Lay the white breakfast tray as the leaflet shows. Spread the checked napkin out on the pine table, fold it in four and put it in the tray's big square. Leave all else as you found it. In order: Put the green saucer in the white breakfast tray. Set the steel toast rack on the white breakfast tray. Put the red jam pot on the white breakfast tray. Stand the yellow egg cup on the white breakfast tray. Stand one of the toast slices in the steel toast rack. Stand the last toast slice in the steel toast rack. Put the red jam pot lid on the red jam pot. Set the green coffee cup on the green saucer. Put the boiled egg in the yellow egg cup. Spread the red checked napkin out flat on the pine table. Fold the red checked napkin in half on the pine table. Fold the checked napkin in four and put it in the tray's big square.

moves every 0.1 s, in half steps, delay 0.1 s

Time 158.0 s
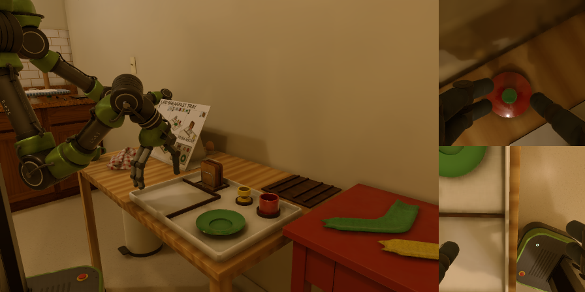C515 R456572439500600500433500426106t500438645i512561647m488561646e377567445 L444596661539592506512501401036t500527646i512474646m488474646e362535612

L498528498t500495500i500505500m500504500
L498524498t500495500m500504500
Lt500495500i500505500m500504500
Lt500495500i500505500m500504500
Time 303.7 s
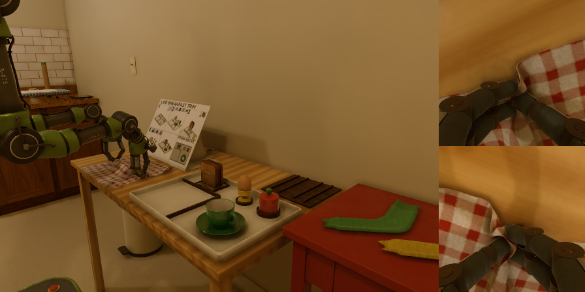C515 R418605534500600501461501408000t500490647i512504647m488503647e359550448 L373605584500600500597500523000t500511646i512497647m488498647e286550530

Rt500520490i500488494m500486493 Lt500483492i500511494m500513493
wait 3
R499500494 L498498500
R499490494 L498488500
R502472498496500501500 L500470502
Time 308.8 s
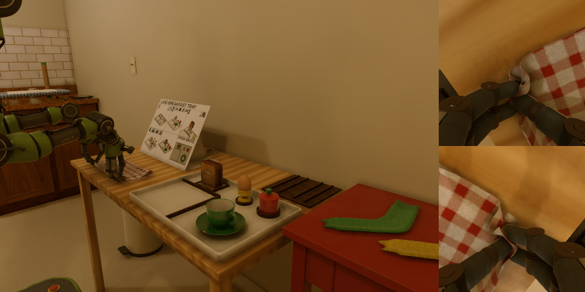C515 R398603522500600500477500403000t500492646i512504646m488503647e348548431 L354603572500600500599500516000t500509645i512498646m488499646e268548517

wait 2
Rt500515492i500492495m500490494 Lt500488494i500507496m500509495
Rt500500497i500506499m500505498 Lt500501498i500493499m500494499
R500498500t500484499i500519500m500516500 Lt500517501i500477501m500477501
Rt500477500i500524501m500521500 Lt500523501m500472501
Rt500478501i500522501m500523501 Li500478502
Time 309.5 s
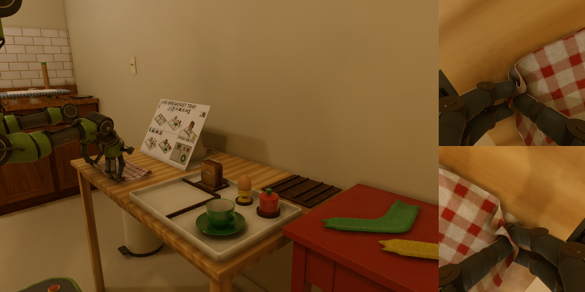C515 R398604521500600500477500403002t500490644i512510646m488507646e348548431 L354604572500600500599500516003t500512644i512491645m488493646e268548517

Ri500512500 Li500488500
Rt500495500 Lt500503500
Rt500499500 Lm500498500
L500498498i500499500
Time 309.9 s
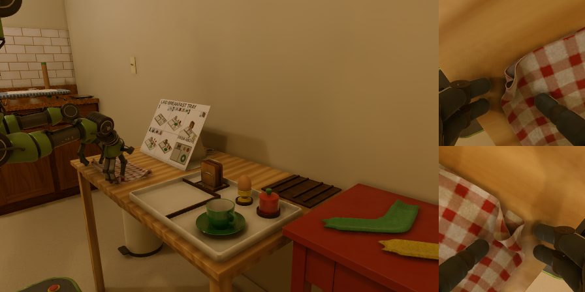C515 R398604521500600500477500403043t500469645i512530647m488528647e348548431 L354604572500600500599500516043t500531645i512471647m488471647e268548517

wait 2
R500498498 L500496498
R500496498 L500488498
R500490498 L500476498
R498482498 L506466499502506500500
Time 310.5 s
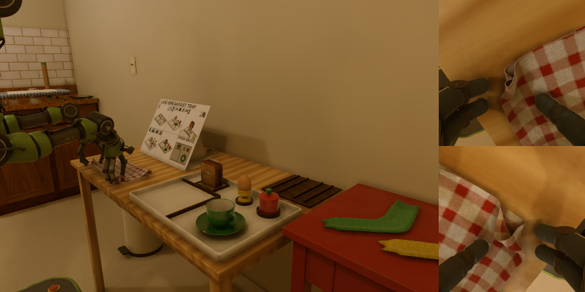C515 R398604521500600500477500403045t500468645i512530646m488530647e348548431 L354603572500600500599500516044t500532645i512470646m488470647e268548517

R496472501 L516460497502510500500
R493464506500494500500 L534460495502520498500
R488460513500490500500 L549468492500528500500
R478466523498482500500 L567478490500538500500
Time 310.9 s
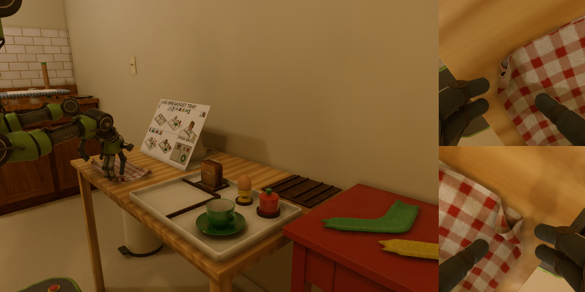C515 R398600522500600500477500403045t500468645i512530646m488530647e348548431 L356598572500600500599500512044t500532645i512470646m488470647e269548518

R468474535500474500500 L580488490500544500500
R458484545500468500500 L587492488500548500500
R452490553500462500500 L589496488500550498500
R450494555500460500500 L591496486498550498500
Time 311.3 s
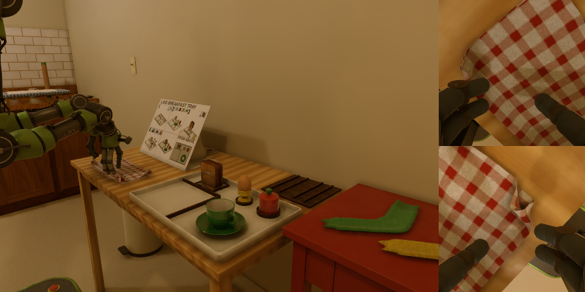C515 R394596526500600500487500401045t500468645i512530646m488530647e351549433 L366595570500600501600500493044t500532645i512470646m488470647e278550525

R448496557500460500500 L589496486498550498500
R446496558500460500500 L591496488500550500500
R446496558500460502500 L591496488500550500500
R448496555500460502500 L587496488500548500500
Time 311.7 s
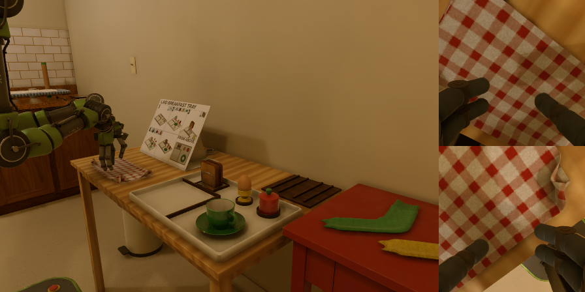C515 R386595536501600500511500401045t500468645i512530646m488530647e355550439 L382595568500600500593500462044t500532645i512470646m488470647e291550533

R453498550500464502500 L579496488500544498500
R461498541500470500500 L563496489500536498500
R471496530502478500500 L547496492500528498500
R479498519500486500500 L529498494500518500500
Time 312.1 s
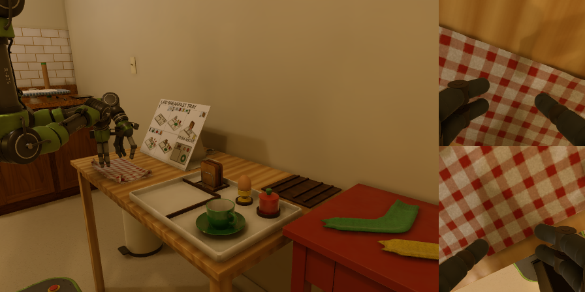C515 R379595544501600500531499405045t500468645i512530646m488530647e358550446 L395595566500600500580500441044t500532645i512470646m488470647e304547539

L516498497
hold
hold
hold
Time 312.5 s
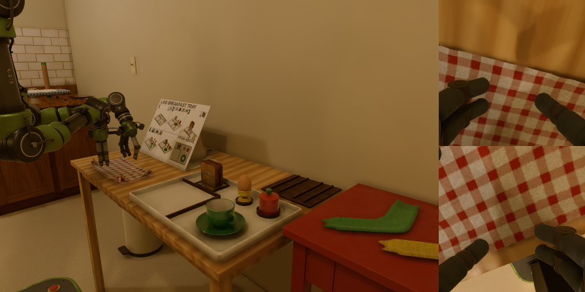C515 R376594547501600499537499407045t500468645i512530646m488530647e359550448 L399595565500600500576500435044t500532645i512470646m488470647e308546540

R500508498 L498508498
R500520498502500502500 L498518498
R498536498 L498534498
R497546496 L498544500
R497548496 L498548500500500498500
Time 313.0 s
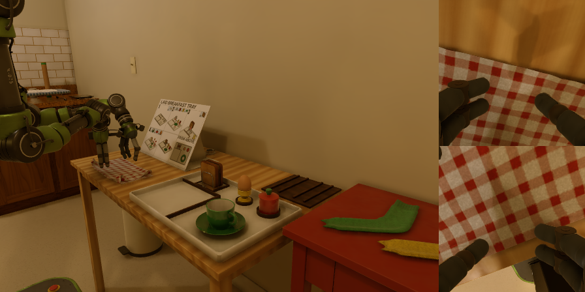C515 R376597547500600500537500407045t500468645i512530646m488530647e359550448 L399597565500600500575500434044t500532645i512470646m488470647e308546540

R497546496 L496546501
R498536498500498500500 L496534499
R498524498 L498524498
hold
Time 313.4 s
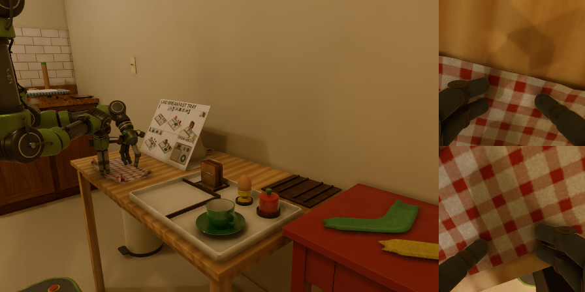C515 R376605547500600500537500407045t500468645i512530646m488530647e358550447 L399604566500600500575499434044t500532645i512470646m488470647e307546540

R500506498
hold
Ri500500501
hold
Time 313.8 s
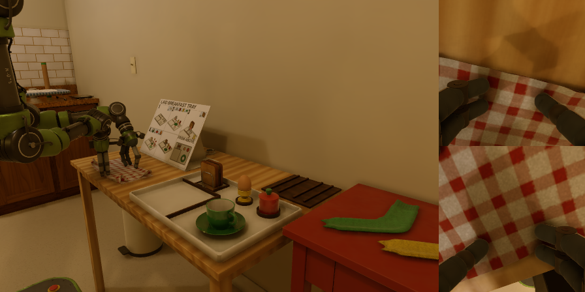C515 R376605547500600500538500408045t500468645i512531646m488530646e359550448 L399605565501600500576500434045t500531645i512469646m488470646e307546540

hold
Rt500505500i500496500m500495500 Lt500495500i500505500m500505500
L498506498
hold
Rt500505500i500496500m500495500 Lt500496500i500504500m500505500
Lt500496500i500504500
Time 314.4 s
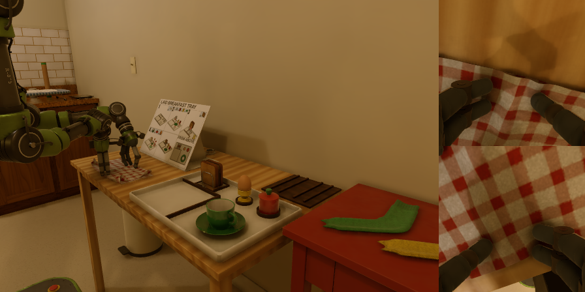C515 R376605547500600500538500408038t500472645i512528646m488527646e359550448 L399605566501600500576500434037t500527645i512473646m488473646e308546540

Rt500505500i500496500m500496500 Lt500496500i500504500m500505500
R499508496t500505500m500496500 Lt500496500i500504500m500504500
Ri500496500m500496500 Lt500496500i500504500m500504500
Rt500505500i500497501m500496500 Lt500496500i500504500m500504500
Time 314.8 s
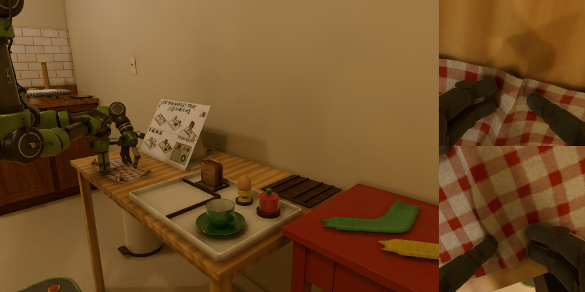C515 R376605547500600501538501407029t500477645i512525646m488522646e359550448 L399605565501600500576499434029t500523645i512477646m488477646e307546540

R497506496i500497501m500496500 Lt500496500m500504500
Rt500504500i500497501m500496501 L498506500t500496501i500504501m500504501
R497508496t500505500i500496500m500496500 Lt500496501m500504501
Ri500496500m500496500 Lt500496500i500504500m500504500
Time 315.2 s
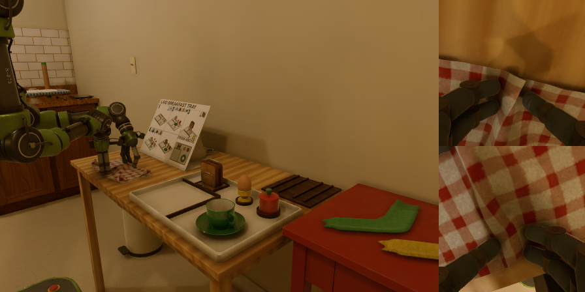C515 R376605547500600501538501407021t500481645i512521646m488518646e359550448 L399605565501600500576499434021t500519645i512481646m488481646e307546540

Rt500505500i500496500m500495500 Lt500495500i500505500m500505500
Rt500505500 Lt500495500i500505500m500505500
Rt500505500i500497501m500496500 Lt500495500i500504500m500505500
Rt500505500i500497501m500496500 Lt500495500i500505500m500505500
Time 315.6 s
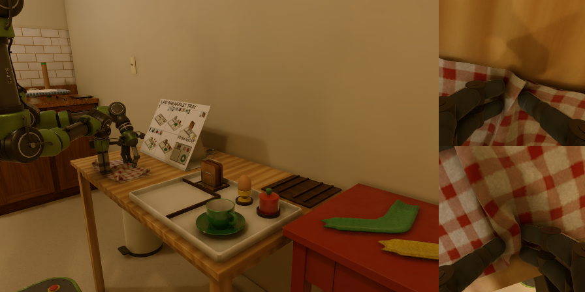C515 R376605547500600501538501407012t500486645i512517646m488513646e359550448 L399605566501600500576499434012t500514646i512485647m488485647e307546540

Rt500505500i500496500m500496500 Lt500495500i500505500m500505500
Rt500505500i500496500m500496500 L498506498t500495500i500505500m500505500
Rt500501500i500496500m500495500 Lt500501500i500505500m500506500
Rt500499500i500496500m500495500 Lt500501500i500505500m500506500
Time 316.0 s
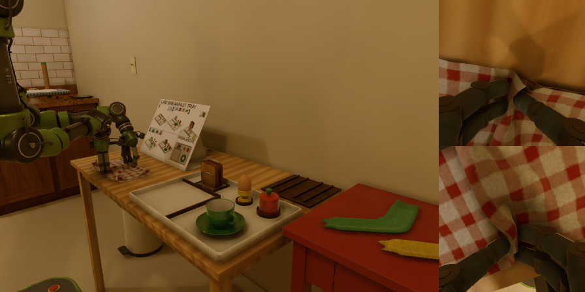C515 R376605547500600501538501407004t500490646i512513646m488509646e359550448 L399605566501600500576499434003t500509646i512489647m488489647e307546540

Ri500496500m500495500 L498506498i500506500m500506500
Ri500496500m500495500 Li500506500m500506500
Ri500496500m500495500 Li500506500m500507500
R497506496i500496500m500501500 Li500506500m500504500
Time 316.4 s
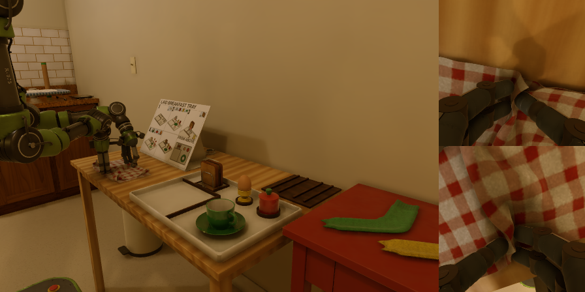C515 R376605547500600501538501407002t500488646i512510646m488506647e359550448 L399605565501600500576499434000t500511646i512494647m488494647e307546540

Ri500495500m500501500 Lt500495498i500504498m500504498
Ri500495500 Lt500488495i500508496m500509496
R497508496i500495500 Lt500482492i500512493m500513493
R497508496i500495500 L500504500t500483492i500513494
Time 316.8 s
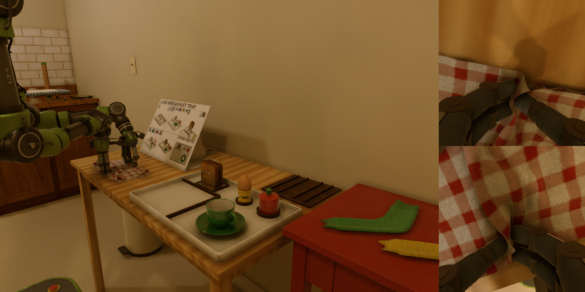C515 R376605547500600501538501407001t500488646i512506647m488506647e359550447 L399605565501600500576499434000t500510645i512496647m488496647e307546540

Rt500503499i500498499m500497499
Rt500510496i500494497m500492497 L498504500i500513494
Rt500515493i500490495m500488495
R497506496t500516492i500489494m500488494 L498506500
hold
Rt500515493i500490495
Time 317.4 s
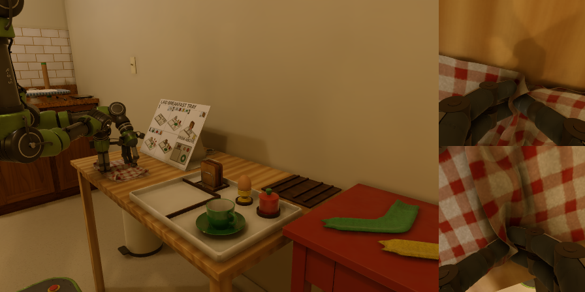C515 R376606547500600501538501407000t500490644i512503645m488503646e359550448 L399605565501600500575499434000t500509645i512496647m488497646e307546540

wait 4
R497498495 L498498500
R497488496 L498490500
R495472497 L496472503500500502500
R496452499 L495452503
R494432501 L493432506m500512494
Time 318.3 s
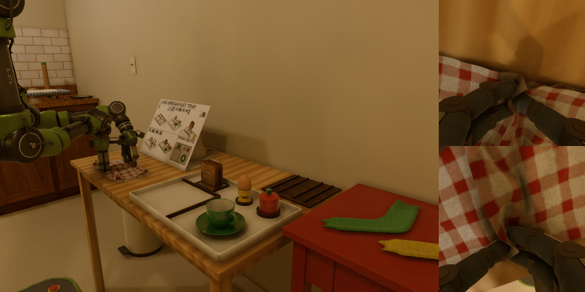C515 R376603547500600500538500408000t500490644i512503645m488503646e359550447 L399603566500600500575500434000t500509645i512496647m488497646e307547540

R493416504498500500500 L489416508
R491404506 L488404511
R489396508 L486396513
R490390510500498500500 L485390515
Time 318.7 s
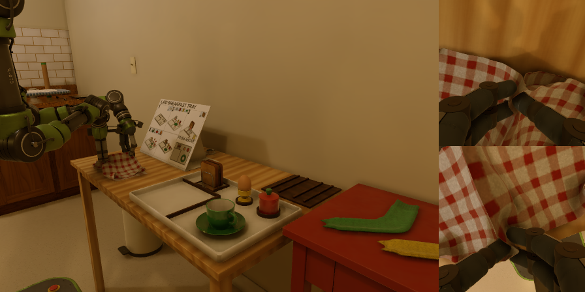C515 R375590548500600500538500408000t500491644i512503645m488503646e359550449 L397591567500600500575500434000t500509645i512496647m488497646e307546540

R488388511 L485388515
R490394510 L485392515
R489406508 L486404511
R491428506 L487426509500498502500
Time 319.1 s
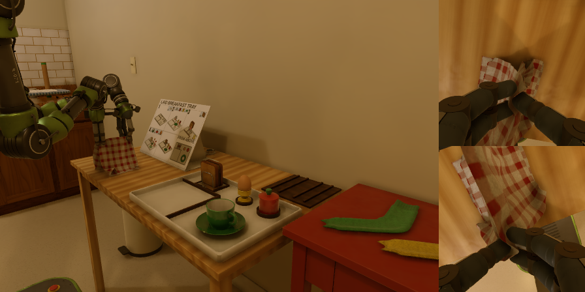C515 R374573550500600500539500408000t500491644i512503645m488503646e360550455 L395574570500600500575500434000t500509645i512496647m488497646e309546542

R493448504 L491446506
R496470503 L495470503
R498484500 L496484501
hold
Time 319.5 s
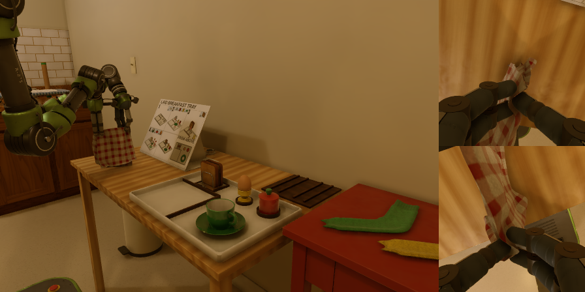C515 R373565551500600500539500408000t500491644i512503645m488503646e361549460 L394565571500600500576500435000t500509645i512496647m488497646e311545544

hold
hold
hold
hold
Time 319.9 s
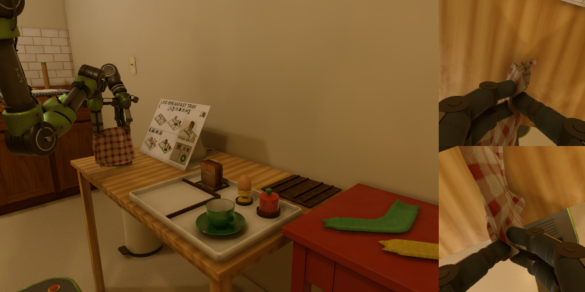C515 R373565551500600500539500408000t500491644i512503645m488503646e362549460 L394565571500600500576500435000t500509645i512496647m488497646e312545544

R500508498 L502506498500504500500
R503518495 L503516495500508500500
R508534490500502500500 L509532486500512500500
R516546480500504500500 L518544478500514498500
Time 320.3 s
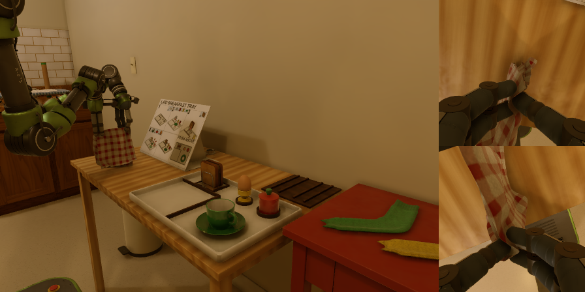C515 R373566550500600500539500408000t500491644i512503645m488503646e362549460 L394566571499600500574500433000t500509645i512496647m488497646e312545544

R530556467 L531554463500514498500
R543560452500504498500 L543560448500512498500
R557564437 L554562436
R565564428 L562564426502506500500
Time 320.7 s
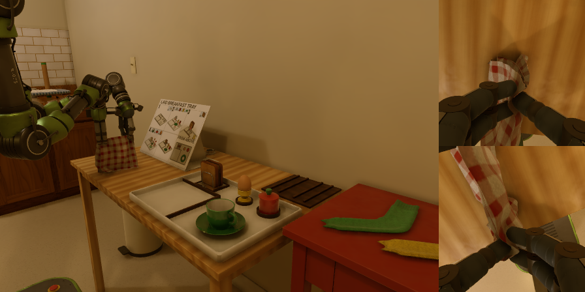C515 R378575545500600500537500407000t500491644i512503645m488503646e360550453 L399575565500600500569500428000t500509645i512496647m488497646e312545543

R568568423 L568566423
R568572423 L568572423
R564574426 L564574424500500498500
R561574428 L561574428
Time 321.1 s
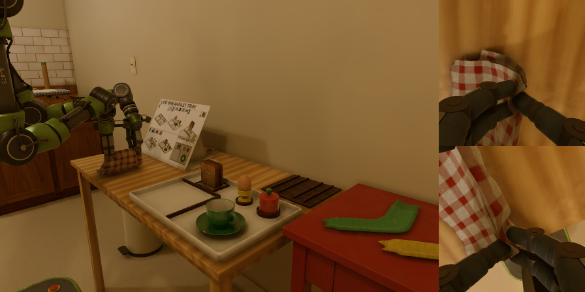C515 R389586533500600500536500407000t500491644i512503645m488503646e357550444 L410586553499600500568501427000t500509645i512496647m488497646e316544540

R557570431 L558568433
R554564436 L552562436
R548554443 L546552444
R539542453 L539542453
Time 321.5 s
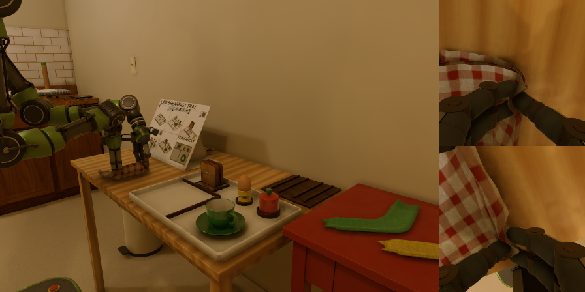C515 R398597522500600500537500407000t500491644i512503645m488503646e352549439 L419597542500600500568500427000t500509645i512496647m488497646e322542537

R527530464 L530530465
R520520476 L520520476
L509510486
R505504493
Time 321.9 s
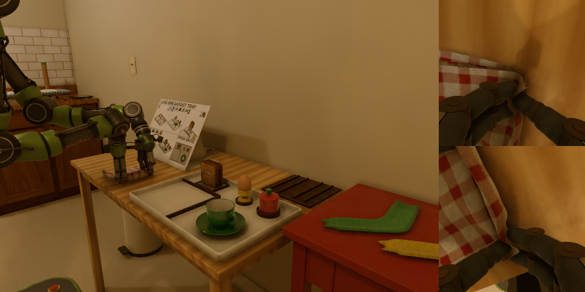C515 R403602517500600500537500407000t500491644i512503645m488503646e350549438 L424602536500600500568500427000t500509645i512496647m488497646e326540536

hold
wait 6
L496498501
hold
hold
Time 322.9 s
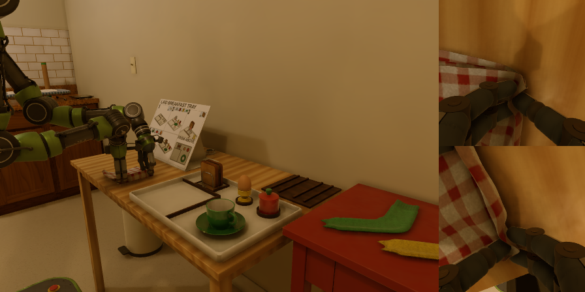C515 R404603516500600500537500407000t500491644i512503645m488503646e349549438 L424603536500600500568500427000t500509645i512496647m488497646e327540536

hold
R496492503 L496492503
R495482505 L495482505
R489464508500502500500 L491464508500498500500
R486448513 L486448513
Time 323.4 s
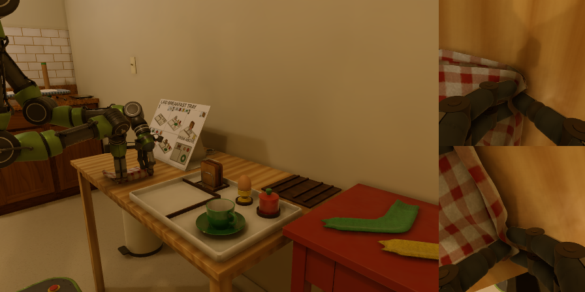C515 R403601517500600500537500407000t500491644i512503645m488503646e350549438 L424601537500600500568500427000t500509645i512496647m488497646e326540536

R481430518 L481430518
R478418523500502500500 L476418523500496500500
R471408530 L471410530
R467404537500504502500 L467404537500496502500
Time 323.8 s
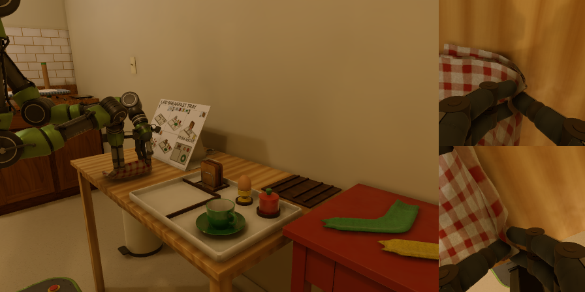C515 R401591520500600500535500406000t500491644i512503645m488503646e351549439 L421590540501600500569500428000t500509645i512496647m488497646e324541536

R462402544 L463400546
R459400551 L459398551500496502500
R456400554500502500500 L458400553
R456398554 L456400554500496500500
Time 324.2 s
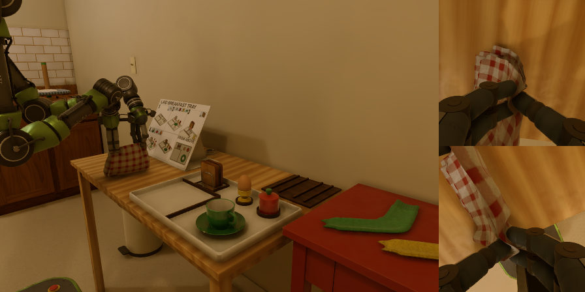C515 R395575527500600500534500406000t500491644i512503645m488503646e355550443 L416575547500600500571500429000t500509645i512496647m488497646e322541538

R457406552500502500500 L459408551
R462416544 L462416544
R470436535 L470436535
R479454525 L479454525500498502500
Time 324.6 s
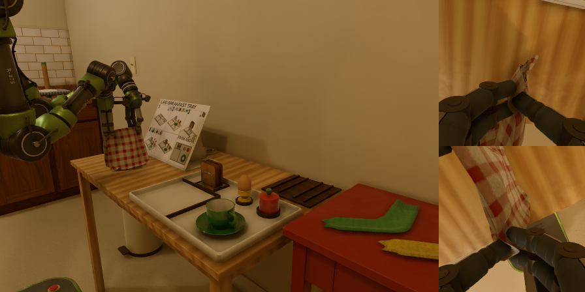C515 R389561535500600500533500406000t500491644i512503645m488503646e361550452 L410561555501600500572500430000t500509645i512496647m488497646e322541542

R488474513 L487474515
R493486506 L493486506
hold
hold
